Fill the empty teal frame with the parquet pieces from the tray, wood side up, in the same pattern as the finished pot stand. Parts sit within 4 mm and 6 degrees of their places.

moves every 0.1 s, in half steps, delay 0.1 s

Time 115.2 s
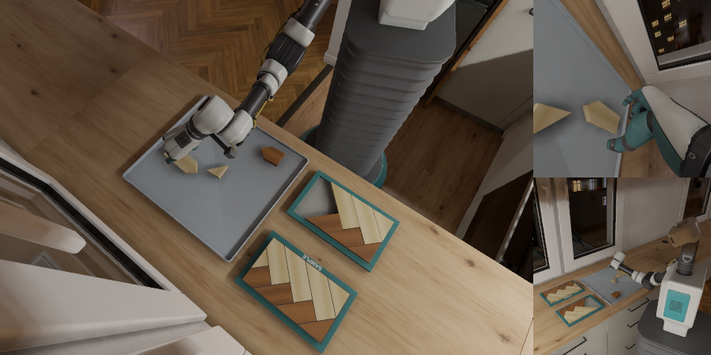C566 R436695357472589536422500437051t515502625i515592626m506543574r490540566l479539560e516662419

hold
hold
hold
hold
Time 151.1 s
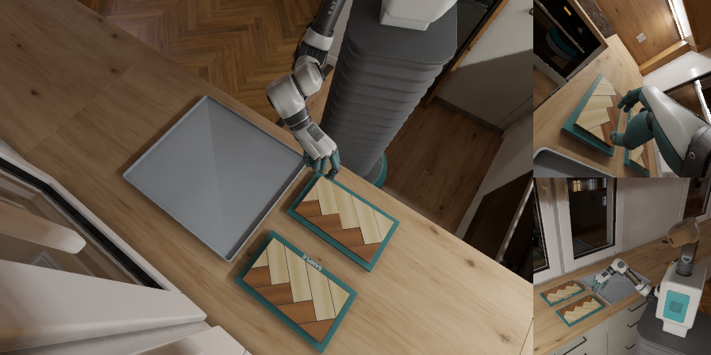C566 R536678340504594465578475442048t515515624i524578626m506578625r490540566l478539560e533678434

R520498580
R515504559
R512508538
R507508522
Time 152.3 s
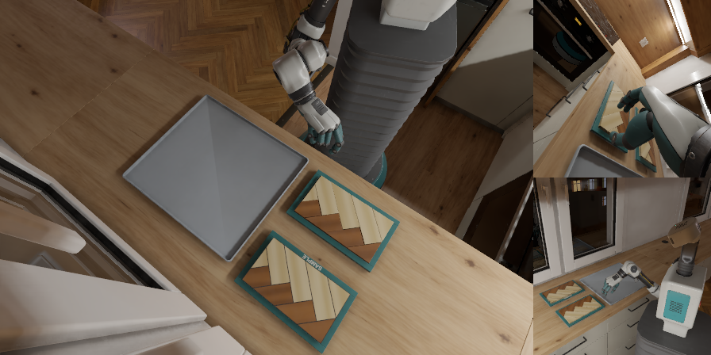C566 R539680354504594465578475443048t515515624i524578626m506578625r490540566l479539560e529680449

R503498499
hold
R503498499
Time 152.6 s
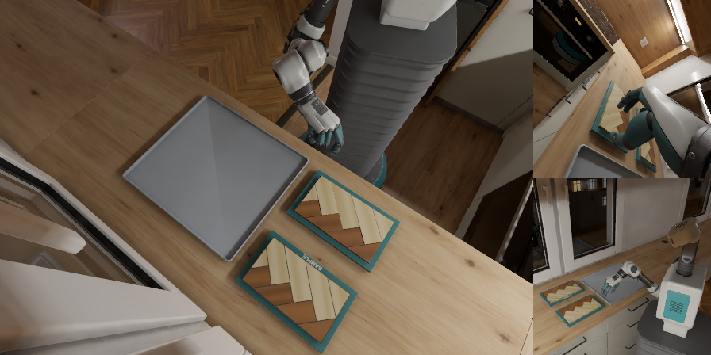C566 R539680354504594465578475443048t515515624i524578626m506578625r490540566l479539560e529680449

hold
hold
hold
hold
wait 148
done
